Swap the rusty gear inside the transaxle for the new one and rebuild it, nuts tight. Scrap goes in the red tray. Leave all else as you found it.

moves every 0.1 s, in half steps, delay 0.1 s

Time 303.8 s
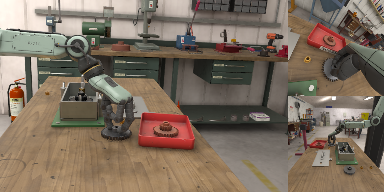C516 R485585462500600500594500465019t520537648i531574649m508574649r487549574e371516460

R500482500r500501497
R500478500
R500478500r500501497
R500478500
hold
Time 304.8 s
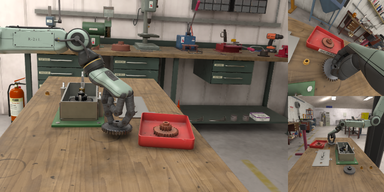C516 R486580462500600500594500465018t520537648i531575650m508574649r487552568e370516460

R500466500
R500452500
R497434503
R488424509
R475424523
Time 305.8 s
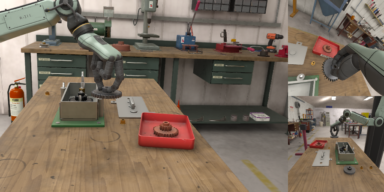C516 R474556473501600500593499465018t520537648i531575650m508574649r487552568e362518462

R434498563
R436502563
R438508560
R442514555
R456520543
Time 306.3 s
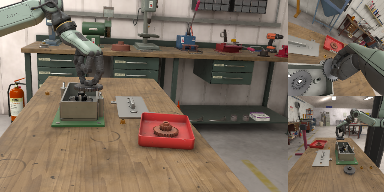C516 R457556490501600500593499464019t520537648i530575650m507574649r487552568e350519461

R471526529
R485524514
R495516505
R498506501
R498500501
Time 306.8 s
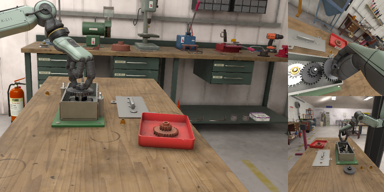C516 R449562497500600500593500464019t520537648i530575650m507574649r487552568e346520460

hold
hold
R500502500
R500508500
R499510498
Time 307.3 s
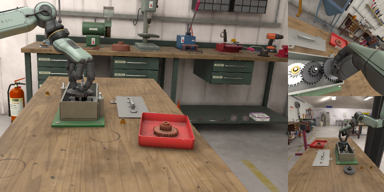C516 R449563497500600500594500465019t520537648i530575650m507574649r487552568e346520460

R499510498
R500508500
R500506500
R500502500t503534486i498482493m500484493
hold
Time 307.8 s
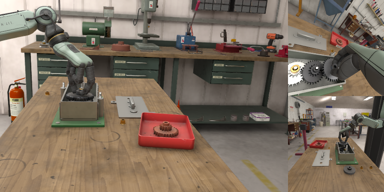C516 R449567496500600500594500465019t520537648i530575650m507574649r487552568e346520460

hold
hold
hold
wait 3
R500502500
R500508500
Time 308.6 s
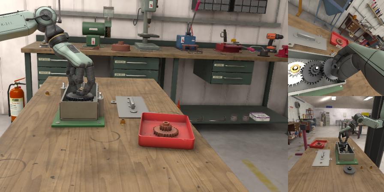C516 R449567497500600500594500465019t519537648i531574649m508575650r487552568e346520460

R499512498
R499514498
R500512500
R500508500
hold
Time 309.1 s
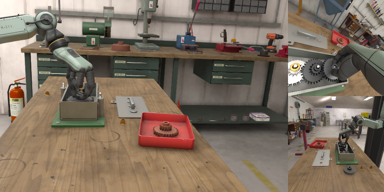C516 R449571496500600500594500465019t519537648i531574649m508575650r487552568e345520459

hold
hold
R500500500
R500504500
R500506500
R500504500
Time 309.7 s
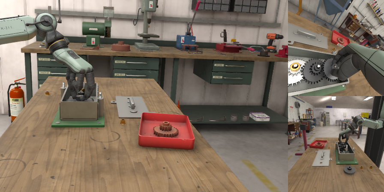C516 R449572496500600500594500465019t519537648i531574649m508575650r487552568e345520459

R500502500
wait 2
R500500500t503527491i497487496m499487495
Rt501509498i499495499m500496499
R499498498t500499500i500501500m500501500
hold
